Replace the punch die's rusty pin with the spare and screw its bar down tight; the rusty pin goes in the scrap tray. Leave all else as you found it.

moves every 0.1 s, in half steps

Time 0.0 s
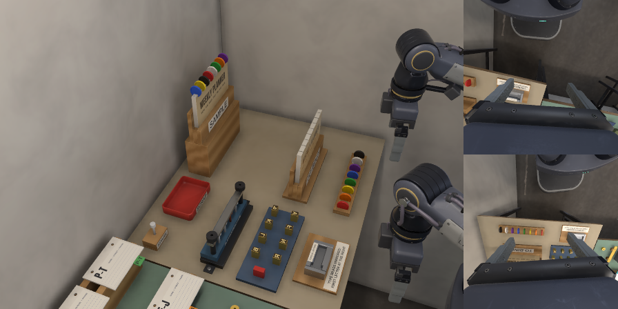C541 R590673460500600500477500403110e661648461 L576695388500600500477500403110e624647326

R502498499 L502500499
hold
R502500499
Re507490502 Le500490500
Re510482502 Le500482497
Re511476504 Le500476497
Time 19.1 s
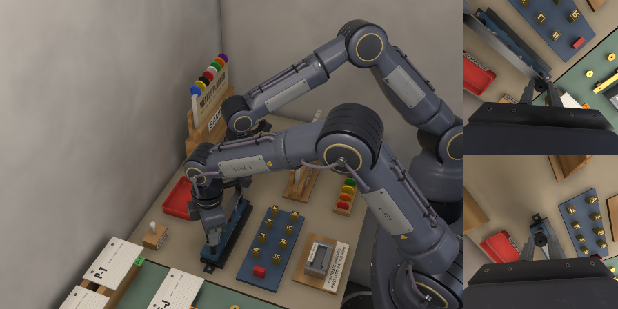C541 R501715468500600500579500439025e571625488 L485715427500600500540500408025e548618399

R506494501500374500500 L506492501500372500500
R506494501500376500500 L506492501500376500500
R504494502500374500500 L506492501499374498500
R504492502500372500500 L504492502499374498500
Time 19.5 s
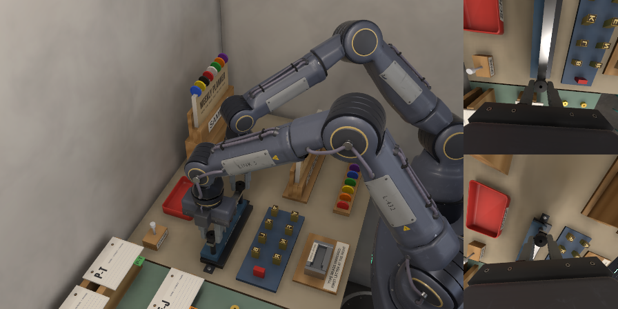C541 R502715468500600500597500524025e570628495 L485715427500600500597500475025e551618407

R504492502500374500500 L504492502500374500500
R503492500500374500500 L504492502500374500500
R503492500500374500500 L504490502500374500500
R503492500500374500500 L504490502500374500500
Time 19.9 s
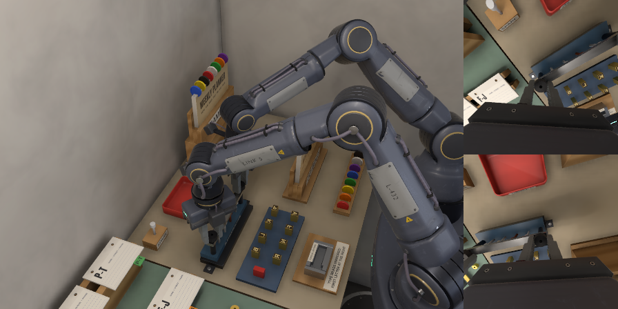C541 R502715468500600500541500591025e569631501 L485715427500600500580500560025e554620415

R503492500500374500500 L503490500500376500500
R503492500500396500500 L503490500500396500500e512526550
R503492500500444500500 L503490500500444500500e508520535
hold
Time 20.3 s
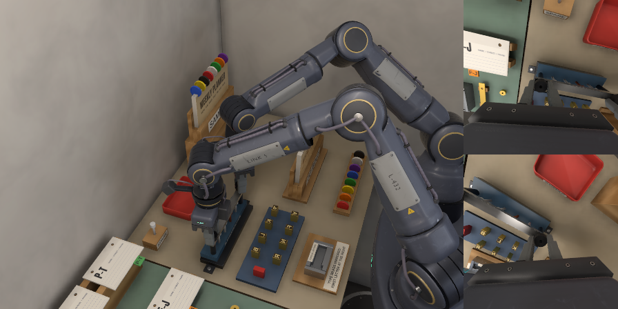C541 R502715468500600500474500596025e568635505 L485715427500600500523500597025e557624424

hold
hold
R503492500500502500512 L503490500500502500512
hold
hold
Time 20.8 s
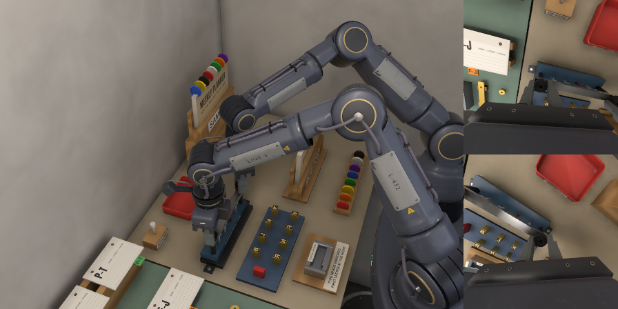C541 R502715468500600500473500596025e568635505 L485715427500600500523500597025e557624424

hold
hold
hold
R502500499500522500500 L502502499499522498500
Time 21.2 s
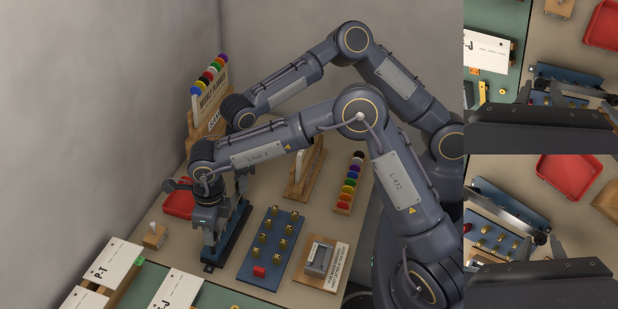C541 R502714468500600500473500596037e568635505 L485714427500600500523500597037e557624424

R502500499500568500500 L502500499500568500500
R503498497500608500500 L502498499500608500500
R502498499500624500500 L503498497500624500500
R503498500500626500500 L503500497500626500500
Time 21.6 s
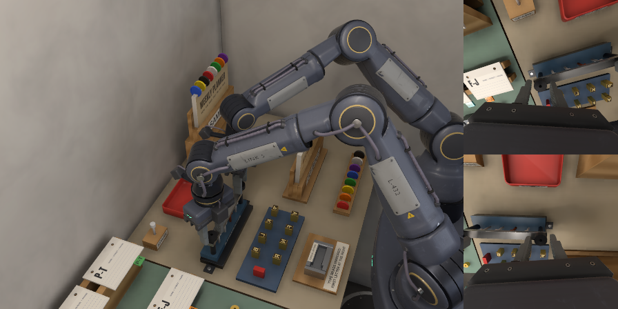C541 R502714468500600500526500596037e569632501 L485714427500600500570500571037e555621418

R503500500500624500500 L503500500500624500500
R503500500500628500500 L501498502500628500500
R502498499500626500500 L502498499500626500500
R502498499500626500500 L502498499502624499500
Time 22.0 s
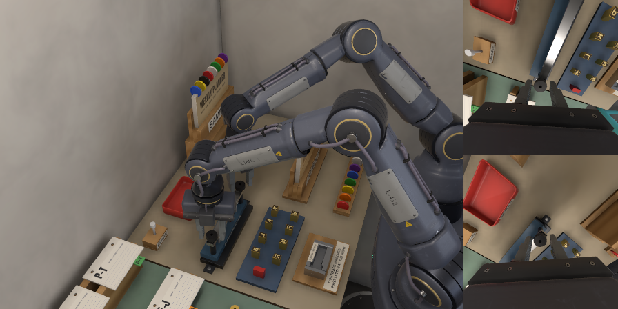C541 R502715468500600500592500539037e570628496 L485714427500600499599500489037e552619409

R502498499500624500500 L502498499502624499500
R503500500502624499500 L503498500501624502500
R503498500502626499500 L503500500501626502500
R502498499500626500500 L503500500500626500500
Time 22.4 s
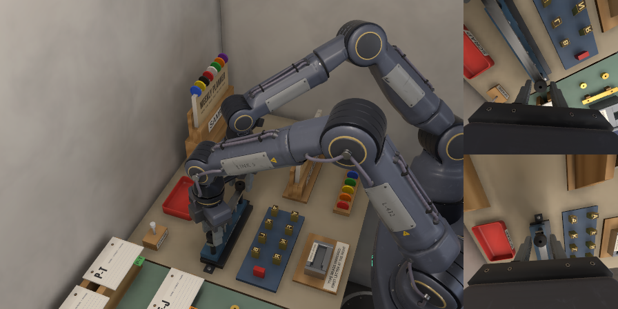C541 R502715468500600500583500444037e571625489 L485715427500600500545500411037e549618400

R502498499500626500500 L502498499500626500500
R503500500500626500500 L502498499500626500500
R503500500500624500500 L502498499500624500500
R503500500500628500500 L501500502500626500500
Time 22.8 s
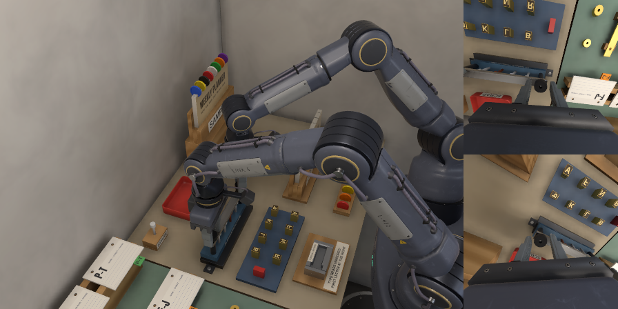C541 R502715468500600500506500400037e572623482 L485715427500600500457500410037e545619393

R502500499500624500500 L501500502500624500500
R501498502500624500500 L503500500500624500500
R501498502500626500500 L502498499500628500500
R503498500500624500500 L503498500500624500500
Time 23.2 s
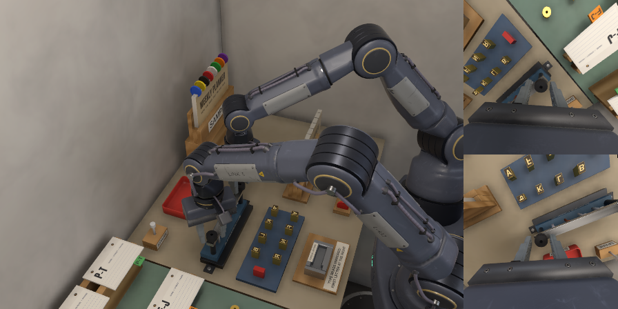C541 R502715468500600500427500432037e572623475 L485715427501600500403500476037e542621387

R503500500500626500500 L503498500500626500500
R503500500500624500500 L503500500500624500500
R503500500500624500500 L503500500500624500500
R502498499500626500500 L503500500500626500500
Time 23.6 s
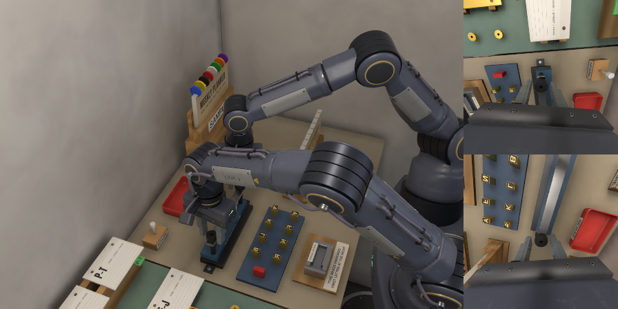C541 R502715468500600499401500516037e573623467 L485715427501600500422501562037e539623381

R503498500502624499500e498512450 L503498500501624502500
R503498500500626500500 L503500500500626500500
R503500500501624502500 L502500499500624500500
R501500502500600500463 L501500502500600500463
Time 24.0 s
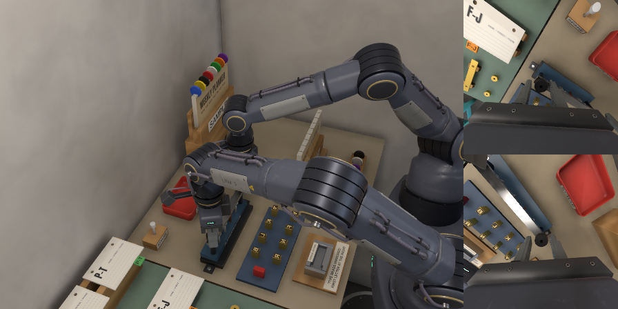C541 R502715468500600500452500587037e573625457 L485715427500600500500500600037e536626376

R503500500500554500500 L501498502500554500500
L503498500500518500500
L503498500
hold
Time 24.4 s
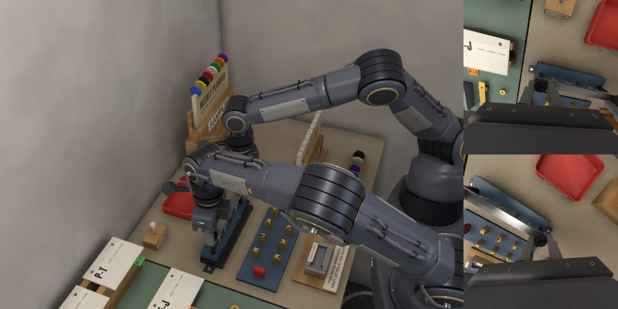C541 R502715468500600500474500597025e573626455 L485715427500600500524500597026e536627375

R502498499
R502498499500478500500 L503496500500476500500
R502498499500430500500 L503496500500430500500
R502498499500392500500 L503496500500392500500
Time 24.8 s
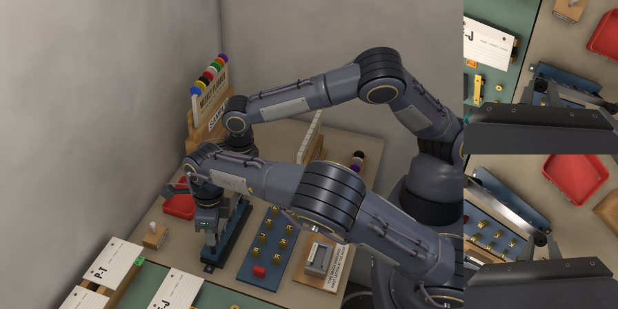C541 R502715468500600500463500593025e573625457 L485715427500600500512500599025e536626376

R502496499500376500500 L503496500500378500500e515482529
R502496499500374500500 L503496500500378500500
R503496497499374498500 L503496500500376500500
R503496497499374498500 L503496500500376500500
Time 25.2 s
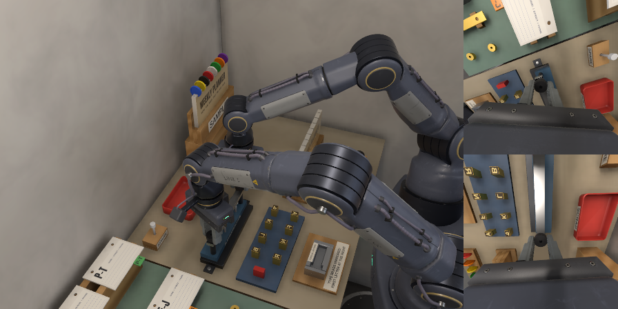C541 R502715468500600500402500521025e573623465 L485715427500600500424500565025e539623381

R503496497499372498500 L503494500500374500500
R503496497499374498500 L503494497500376500500
R506496498499374498500 L504494499499376498500
R506494498499372498500 L504494499499372498500
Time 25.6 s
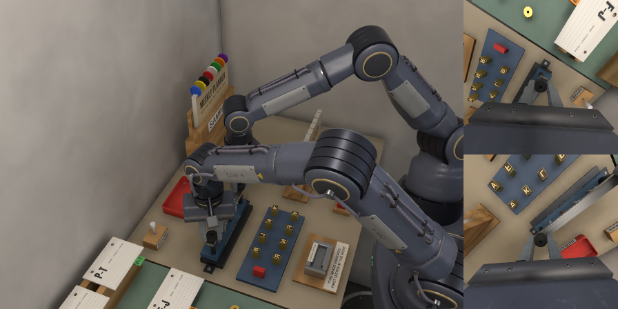C541 R501715468500600500422500437025e573622474 L485715427500600500402500482025e542621387

R506494498499370498500 L504494499499372498500
R506494498499374498500 L504494499499376498500
R506494498500372500500 L504494499499374498500
R507494499500374500500 L504492499499376498500
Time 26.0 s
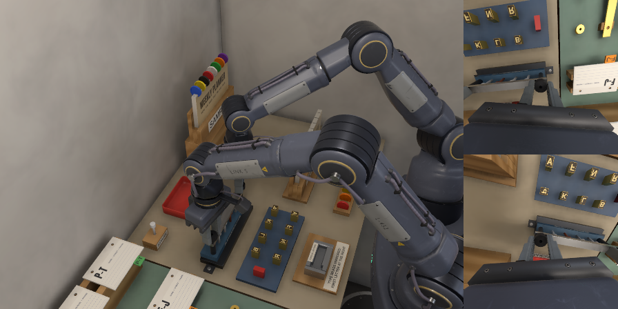C541 R501715468500600500501500400025e572623482 L485715427500600500454500411025e545619393

R507494499500372500500 L504492499499374498500
R506494501502374499500 L504492499500376500500
R506492501502372499500 L506492501500374500500
R506492501500374500500 L506492501499376498500
